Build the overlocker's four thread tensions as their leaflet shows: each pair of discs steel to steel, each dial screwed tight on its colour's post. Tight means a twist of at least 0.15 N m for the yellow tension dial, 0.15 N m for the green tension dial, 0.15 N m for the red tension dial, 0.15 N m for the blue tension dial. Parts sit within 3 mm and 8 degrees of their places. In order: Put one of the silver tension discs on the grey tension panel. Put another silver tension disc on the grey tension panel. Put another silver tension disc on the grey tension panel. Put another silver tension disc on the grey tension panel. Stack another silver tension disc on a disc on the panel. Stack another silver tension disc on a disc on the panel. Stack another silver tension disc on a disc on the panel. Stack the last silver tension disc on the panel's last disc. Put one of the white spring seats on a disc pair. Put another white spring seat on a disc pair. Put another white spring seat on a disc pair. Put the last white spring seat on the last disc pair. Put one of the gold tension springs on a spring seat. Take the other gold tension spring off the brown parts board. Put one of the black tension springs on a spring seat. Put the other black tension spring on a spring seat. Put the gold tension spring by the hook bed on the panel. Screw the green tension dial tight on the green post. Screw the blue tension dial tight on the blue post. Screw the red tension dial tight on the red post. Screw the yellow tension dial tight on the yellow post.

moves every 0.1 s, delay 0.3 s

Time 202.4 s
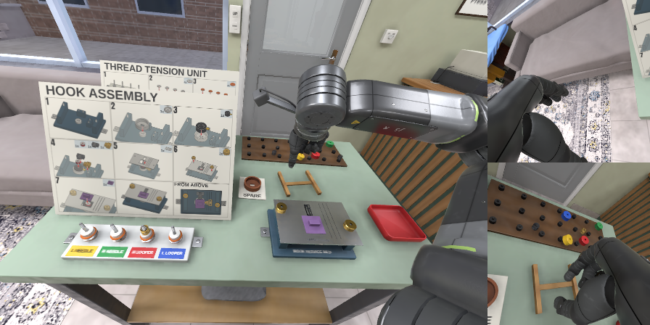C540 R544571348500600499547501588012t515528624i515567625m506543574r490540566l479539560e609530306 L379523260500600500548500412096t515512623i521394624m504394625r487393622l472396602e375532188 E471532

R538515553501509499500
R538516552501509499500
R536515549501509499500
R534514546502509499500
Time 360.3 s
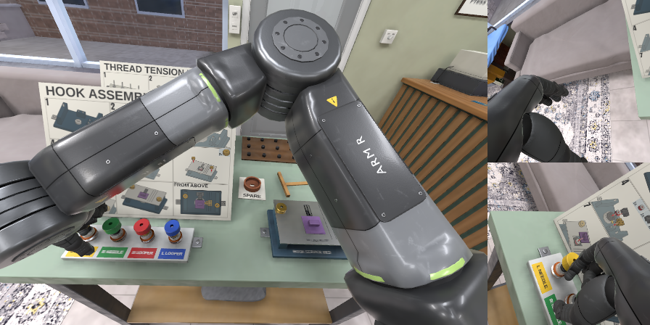C540 R433584291499600501435499576017t514523624i516566624m507545564r490543556l478542551e514512311 L379524260500600500548500412096t515512623i521394624m504394625r487393622l472396602e375532188 E471532

R497499514500500500500i499506500
R502498515i499507501
R507499516i498508501
R513499513i498504500
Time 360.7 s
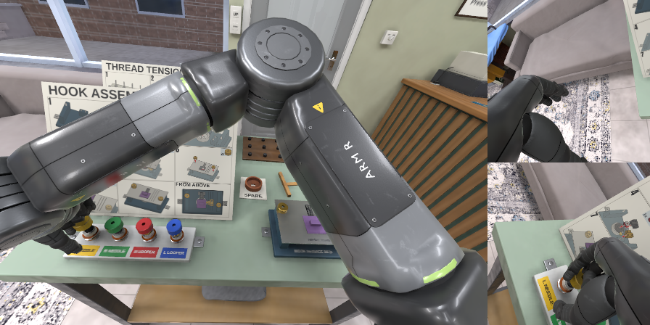C540 R428585293500600500434500575018t514523624i517566625m507545564r490543556l478542551e513514311 L379524260500600500548500412096t515512623i521394624m504394625r487393622l472396602e376532188 E471532

R516499506
R515498499i498498499
R514498494i499496499
R511499489i499495499
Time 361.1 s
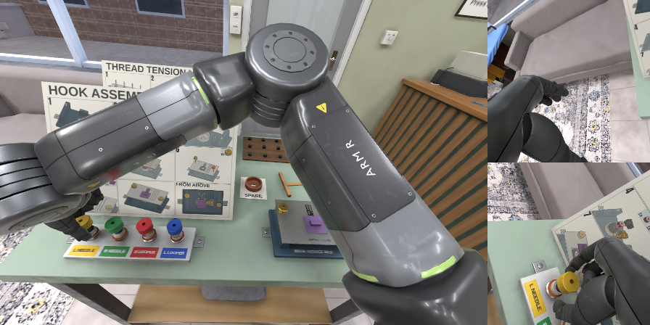C540 R430585299500600500434500575023t514523624i516577626m507545564r490543556l478542551e516514313 L379524260500600500548500412096t515512623i521394624m504394625r487393622l472396602e376532188 E471532

R508499486i501493500
R503499483i502492500
R497499481i502491500
R488499482i502491499
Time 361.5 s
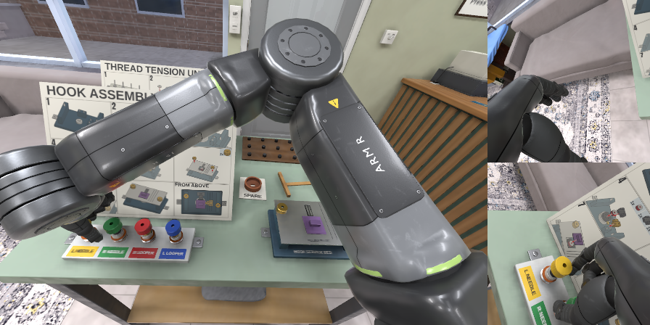C540 R435585297500600500435500576024t514523624i513578625m507545564r490543556l478542551e519513314 L379524260500600500548500412096t515512623i521394624m504394625r487393622l472396602e376532188 E471532

R480500487
R481501500i501501500
R486502508i501504501
R493500513i500505501
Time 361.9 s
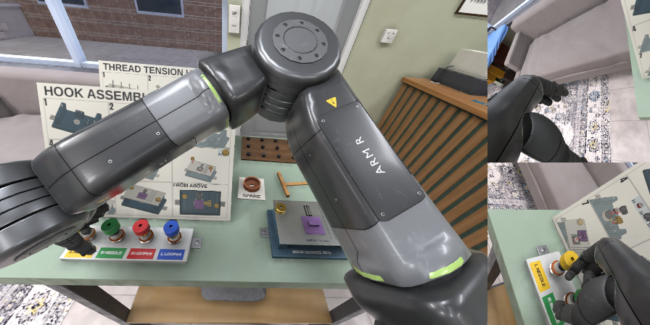C540 R433584291499600501435499576017t514523624i515565624m507545563r490543556l478542551e513512311 L379523260500600500548500412096t515512623i521394624m504394625r487393622l472396602e375532187 E471532

R498499514i500506501e501501501
R503498515i499507501
R507498516i498508501
R513499513i498504501
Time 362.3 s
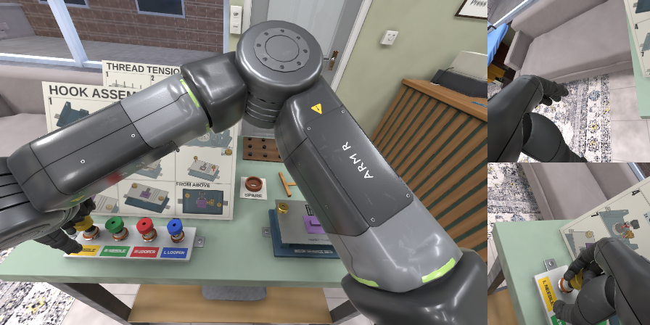C540 R428585293500600500434500575018t514523624i517566624m507545563r490543556l478542551e513514311 L379524260500600500548500412096t515512623i521394624m504394625r487393622l472396602e376532188 E471532

R516499506i498499500
R515499499i499497500
R513499494i499496499
R511499489i500495499
